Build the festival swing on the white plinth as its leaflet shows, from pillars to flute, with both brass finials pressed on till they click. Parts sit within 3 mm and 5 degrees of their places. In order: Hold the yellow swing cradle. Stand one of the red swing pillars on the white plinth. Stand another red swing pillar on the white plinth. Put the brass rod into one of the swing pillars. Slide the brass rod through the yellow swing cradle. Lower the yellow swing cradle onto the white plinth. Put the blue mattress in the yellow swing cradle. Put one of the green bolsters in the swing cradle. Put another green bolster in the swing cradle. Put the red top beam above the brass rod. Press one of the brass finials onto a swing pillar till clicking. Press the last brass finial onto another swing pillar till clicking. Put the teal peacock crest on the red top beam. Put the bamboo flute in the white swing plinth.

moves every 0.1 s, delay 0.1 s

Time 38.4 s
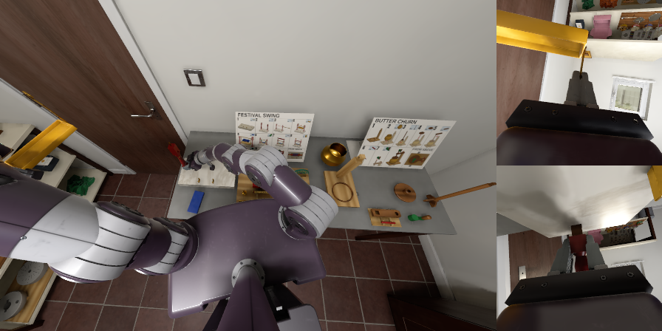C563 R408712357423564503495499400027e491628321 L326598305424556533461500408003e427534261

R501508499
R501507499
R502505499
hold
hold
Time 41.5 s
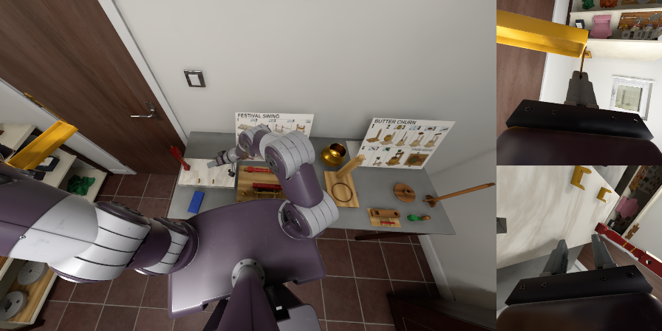C563 R448708357425566505441436450044e508609327 L326599305424556533461500408003e426534262

R519498499485512500500
R518498499485512501500
R518498500486513501500
R518498500486513500500
R519498500485513500500
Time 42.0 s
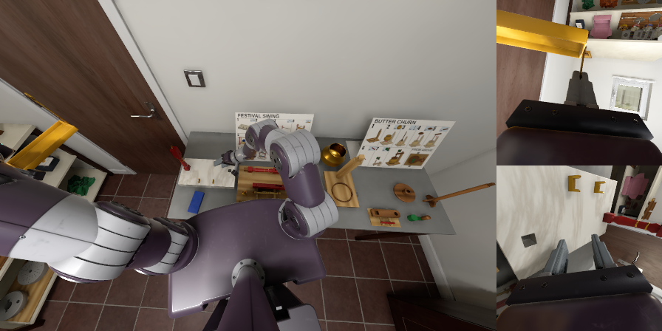C563 R458707357426567504433427487044e514605331 L326599305424556533461500408003e426534262

R518498499485513501500
R518499499486513501500
R518499499486512500500
R518498500486512500500
R518498500486513501500
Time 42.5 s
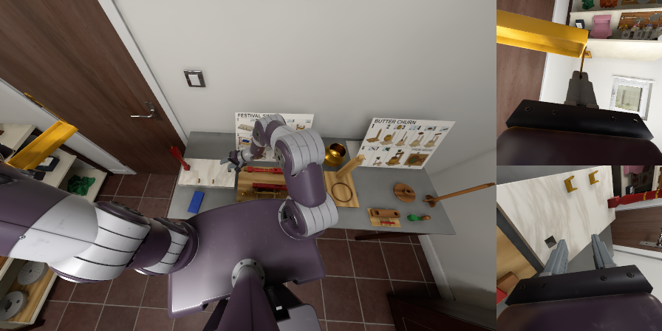C563 R466707358426567504434427519044e518603333 L326599305424556533461500408003e426534262

R518498499486513501500
R518498499486513500500
R517498500486513500500
R517499500486513501500
R517499499486513501500
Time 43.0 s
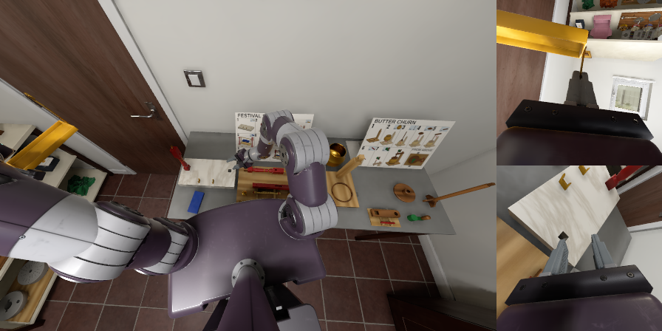C563 R476706358427568504445437555044e525601337 L326599305424556533461500408003e426534262

R518498500486513500500
R518498500486513500500
R517499499486513500500
R517499499486513501500
R518498499486513501500
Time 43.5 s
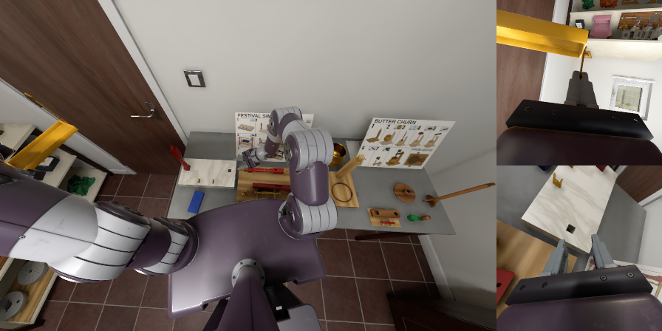C563 R485706358427568504462454580044e531600339 L326599305424556533461500408003e426534262

R518498500486514500500
R517499499486513500500
R517498500486513501500
R517498499486513501500
R517498500486513500500
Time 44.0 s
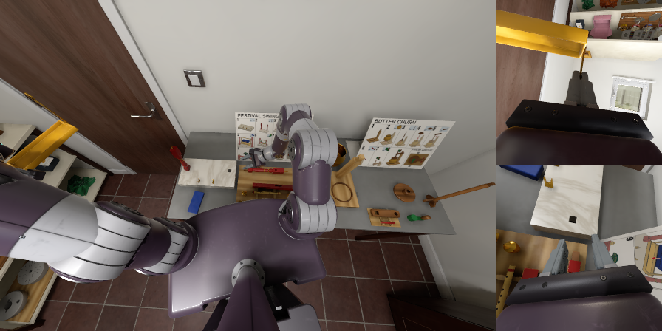C563 R493705358428569504484477596044e538598341 L326599305424556533461500408003e426534262

R516499499487512500500
R515499500488511500500
R513504499490509500500
R510510500492508500500
R507515499494505501500
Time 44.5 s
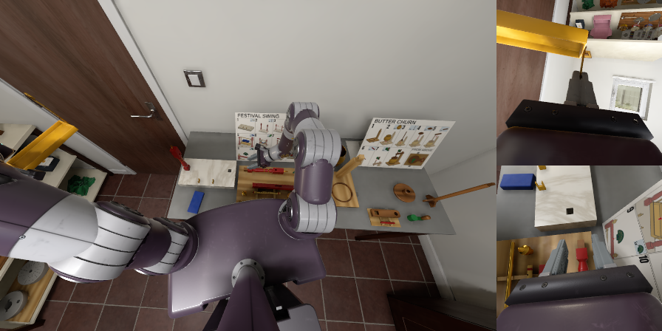C563 R500706358428570503501496600044e542598342 L326599305424556533461500408003e426534262

R504516499
R502512499500501500500
R501506499
hold
hold
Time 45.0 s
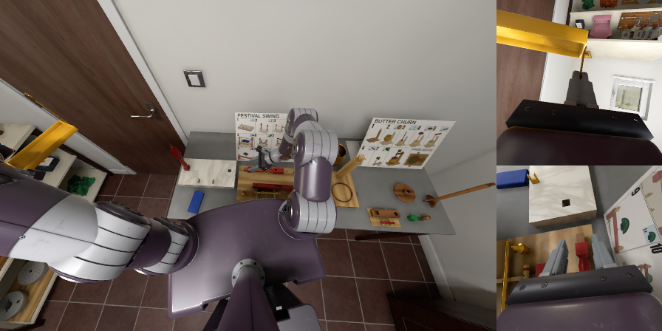C563 R501712358428569503505500600044e544605343 L326599305424556533461500408003e426534261

hold
hold
R500503499500500500497
R500508499
R500514499
R500518499
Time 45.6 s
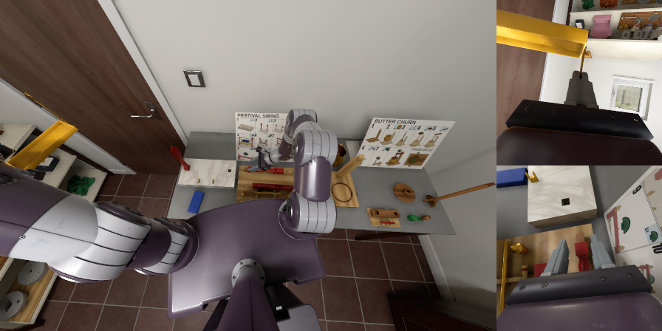C563 R501714359428569503505500600041e544607343 L326599305424556533461500408003e426534262

R501520499
R501518499
R501514499
R501510499
R501505499
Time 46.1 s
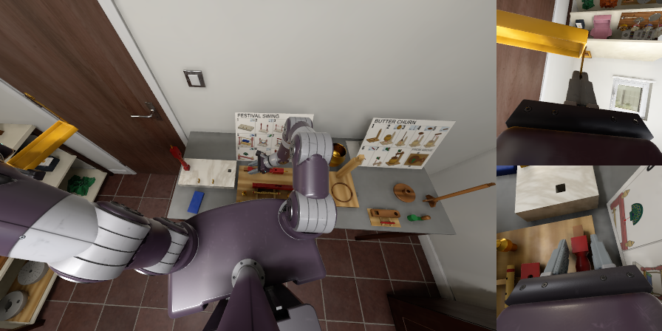C563 R501723358428569503505500600041e544616343 L326599305424556533461500408003e426534261

hold
hold
R501499499500500500460
hold
hold
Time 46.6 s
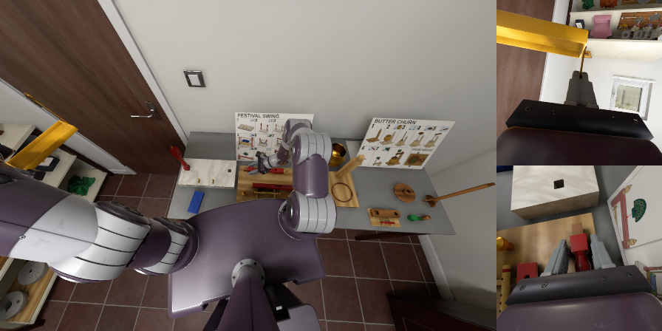C563 R501725358428569503505500600027e544617343 L326599305424556533461500408003e426534261

hold
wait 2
R500493499
R500485499501500500500
R500476500502498500500
R499473499504495500500
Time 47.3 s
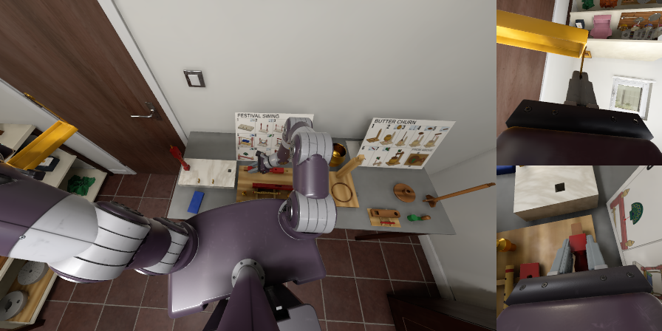C563 R501721358428570504505499600027e544612343 L326599305424556533461500408003e426534261

R497479499507492500500
R495489498509490499500
R495494498511489499500
R495496498513488499500
R495496499514487500500
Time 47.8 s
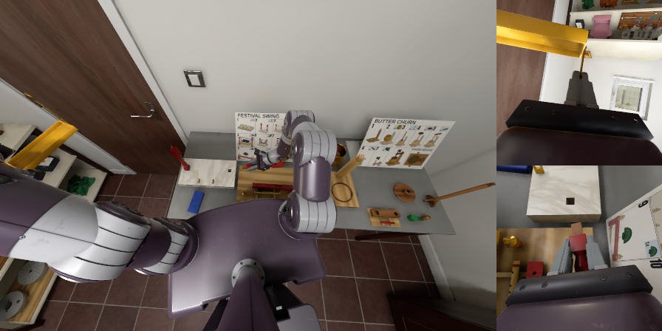C563 R499714358429570503491486599027e542606342 L326599305424556533461500408003e426534262

R494496498514486499500
R494495498514486499500
R494495498513487499500
R495495498513487499500
R495495499514487499500
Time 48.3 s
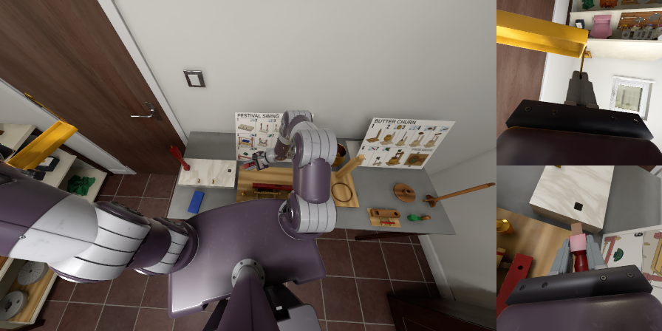C563 R495712358429570503466461585027e538604340 L326599305424556533461500408003e426534262

R495496498514487499500
R494496498514487500500
R494496498513487500500
R495495498514486499500
R495495498514486499500
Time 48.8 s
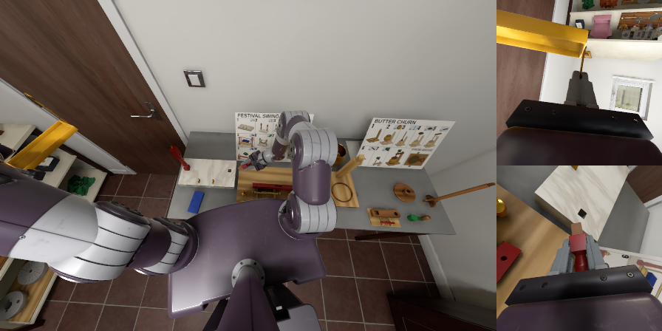C563 R492710357428570504447442562027e536603338 L326599305424556533461500408003e426534262

R495495498514487499500
R494495498514487499500e494496500 Le500501500
R494496498513487499500e494497500
R494496498513487499500
R495495499514486500500
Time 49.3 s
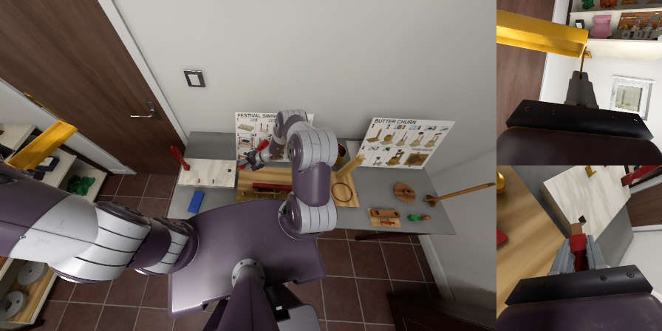C563 R489708356429570504435432535027e533601337 L326598305424556533461500408003e426534262

R495495498514486500500
R495495498513487499500
R495496498514487499500
R495495498514487499500
R494496498513487499500
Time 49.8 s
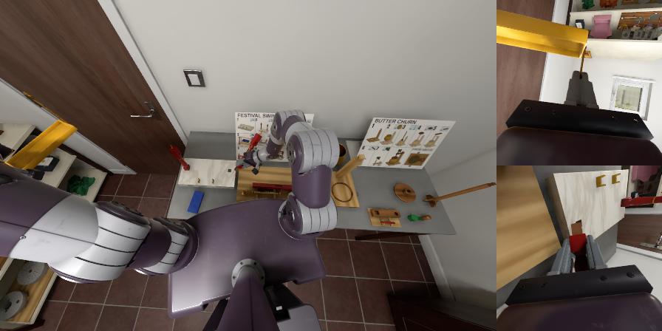C563 R486706356429570504430429500027e531599334 L326598305424556533461500408003e426534261

R494495498513487499500
R495495498514486500500
R495495498514486500500
R495496499514487499500
R495496498513487499500
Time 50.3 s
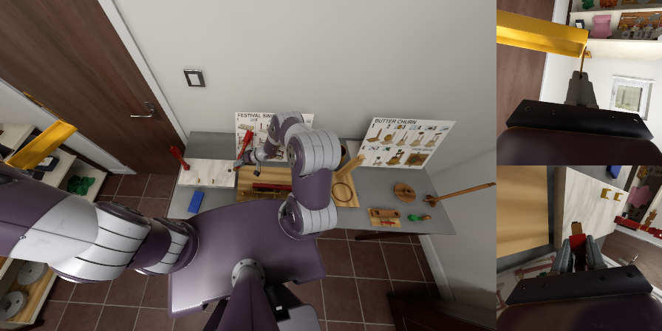C563 R482704355429570504433434466027e529598332 L326598305424556533461500408003e426534261

R495495498513487499500
R494495498514486499500
R494495498514486500500
R495496498513487500500
R495496499513487499500
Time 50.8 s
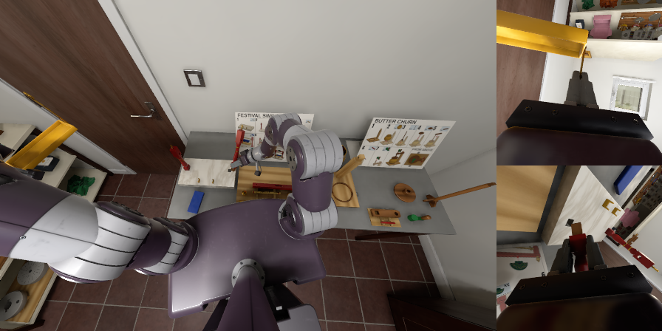C563 R479702355429570504445448435027e527597329 L326598305424556533461500408003e426534261

R495495499514487499500
R495495498514486499500
R495495498514486500500
R495496498513487500500
R495495499513487499500
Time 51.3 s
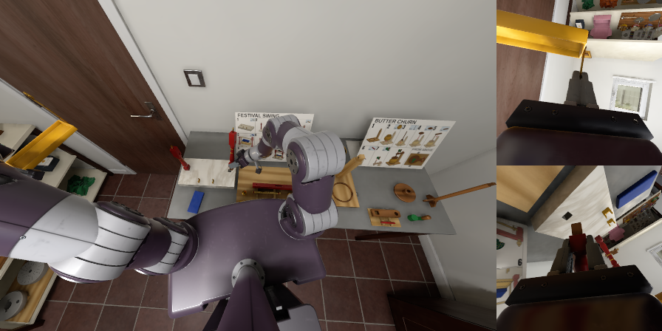C563 R475700354429570504465469411027e525596325 L326598305424556533461500408003e426534262

R495495498514487499500
R495495498514487499500
R495497498512488500500
R496500498510489500500
R497510498508491500500
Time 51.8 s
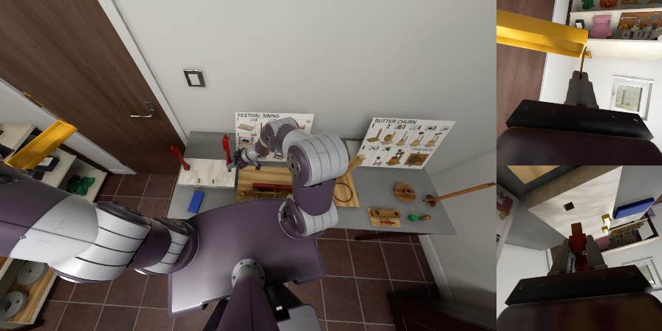C563 R472698354429571504485490402027e524596323 L326598305424556533461500408003e426534262

R498520499507494500500
R500522499504497500500
R502516499
R502508499
hold
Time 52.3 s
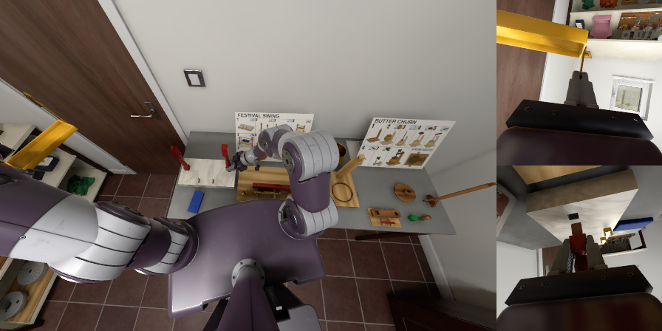C563 R471706353429571504495500400027e523604323 L326598305424556533461500408003e426534261

hold
hold
R502503501500499500500
R502507502500499499500
R502508502
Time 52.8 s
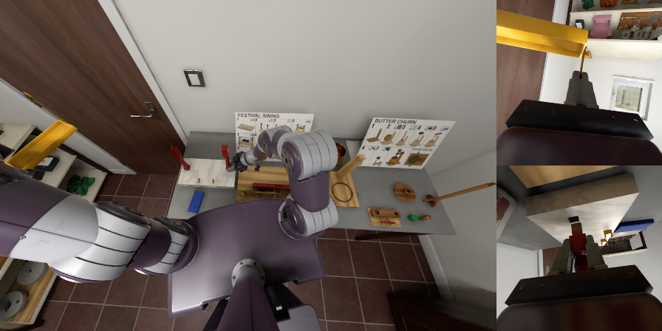C563 R471708354429571503495500400027e523606324 L326598305424556533461500408003e426534262

R501507501
R502508499
R501509499
R501509499
R501508499
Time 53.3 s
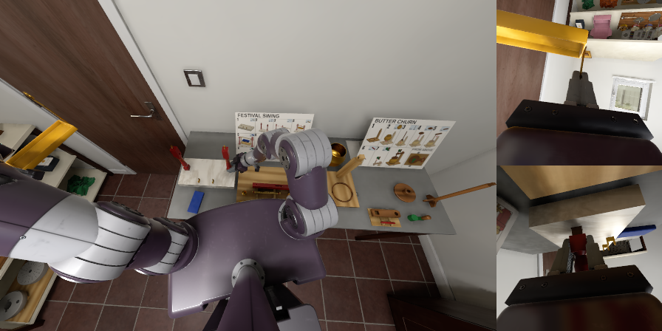C563 R471713354430571503495500400027e523610325 L326598305424556533461500408003e426534261

R502506499
R502505499
hold
R501500499
hold
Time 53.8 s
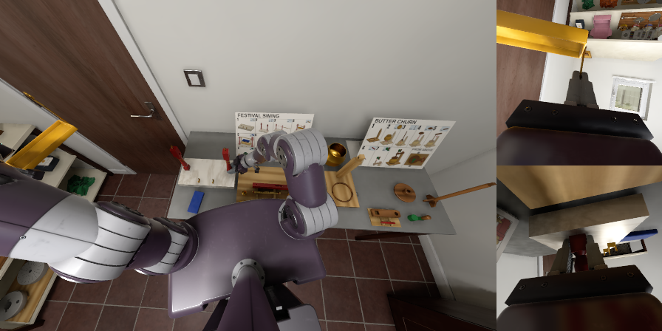C563 R471716354430571503495500400027e523613325 L326598305424556533461500408003e426534261

hold
R501500499500499500517
hold
hold
hold
R504497499
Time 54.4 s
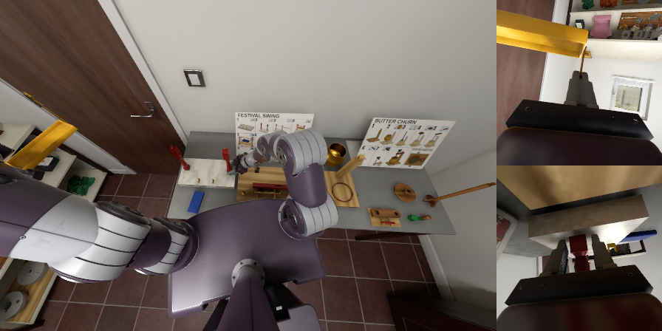C563 R471717354430571503496500400044e523613325 L326598305424556533461500408003e426534261

R509493499
R518488498
R526483497e515481503 Le500501500
R534482496500500498500
R540484494500500496500
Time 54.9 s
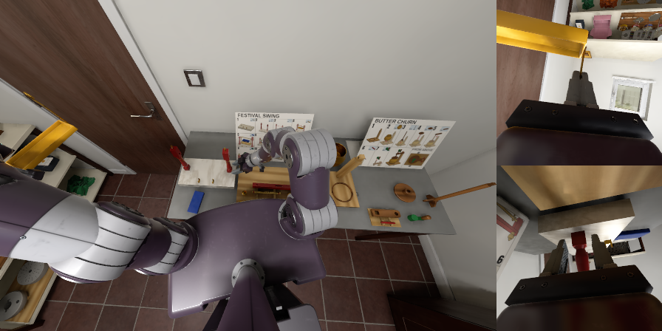C563 R479711354430572503496500400044e527608325 L326598305424556533461500408003e426534261

R546488491499500493500
R551492489499500491500
R555494488499499490500
R557494486499499489500
R558494486499500488500
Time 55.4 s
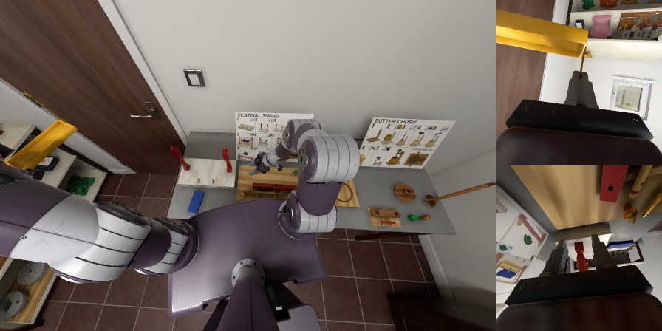C563 R505706349441581503496501400044e539596323 L326598305424556533461500408003e426534262

R558494486499500488500
R556494487498499488500
R553494488498499489500
R544496490499500491500
R531497493499500493500
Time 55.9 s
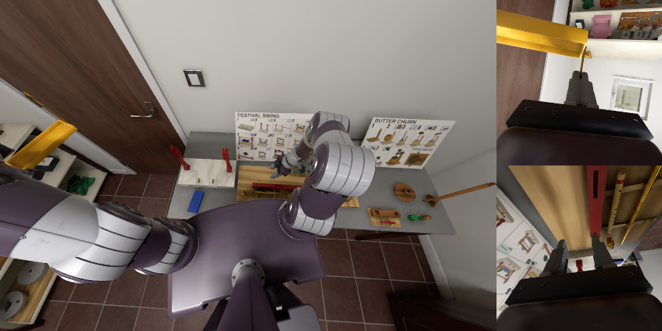C563 R533703343457590502495500400044e552587320 L326598305424556533461500408003e426534262

R517499495499500495500
R507499498
hold
hold
hold
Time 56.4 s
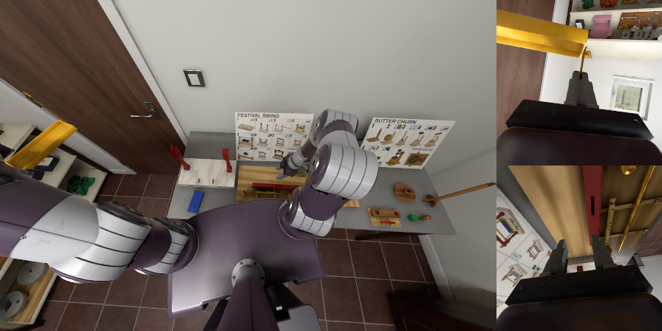C563 R539702342462593502495500400044e555584319 L326598305424556533461500408003e426534262

R501500499 B500503500
B499511500
B497523499
B495536499
B494547499
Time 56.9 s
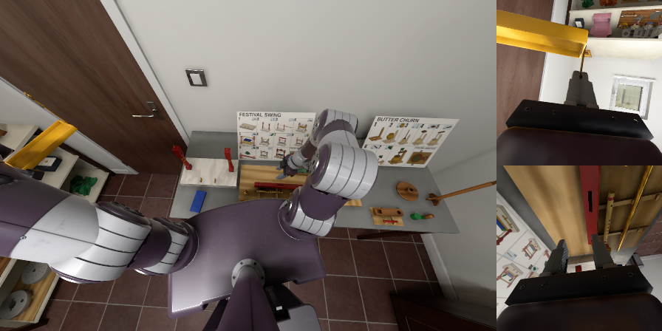C563 R538703341462592501495500400044e552584318 L325597304423555532461499408003e423534261

B493556499
L496501497 B492561499
B491564499
B492565499
B492562498
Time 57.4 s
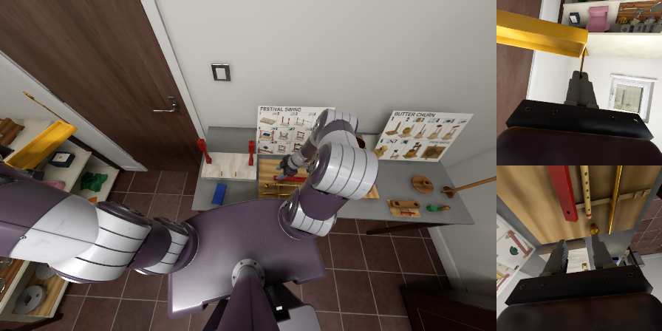C563 R540702342462593502495500400044e559584320 L326598305424556533461500408003e429534263

B493558498
B493550499
B495540500
B496529500
B498516499
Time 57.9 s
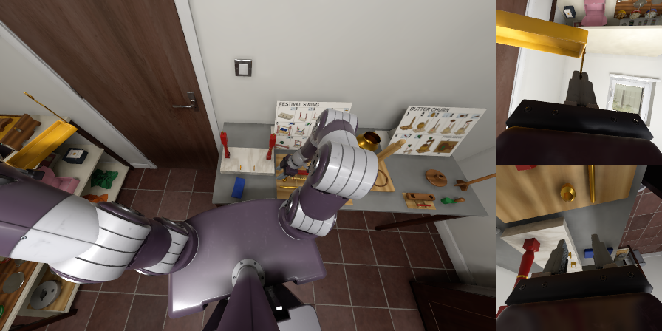C563 R541702342463593502495500400044e559584320 L326599305424556533461500408003e430534263

B500508499
B503511500
B504517500
B503515500
hold
